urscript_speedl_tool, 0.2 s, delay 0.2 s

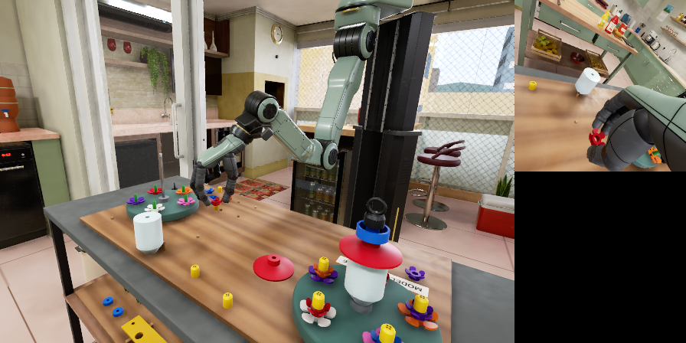R -101 243 628, 1 100 0, -97 1 -24, 29, tips 19 32 149, 31 79 150, 8 80 150, -13 52 68. Base. Camera 345, 1 26 96, 100 -3 0

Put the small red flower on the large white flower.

speedl(in_tool([-0.093, 0.214, -0.021, -0.01, -0.02, 0.26]), a=5)
rq_move(225)
set_thumb([0.000, 0.000, 0.000])
set_index([0.000, 0.000, 0.000])
set_middle([0.000, 0.000, 0.000])
set_ring([0.000, 0.000, 0.000])
set_base([0.000, 0.000, 0.00])
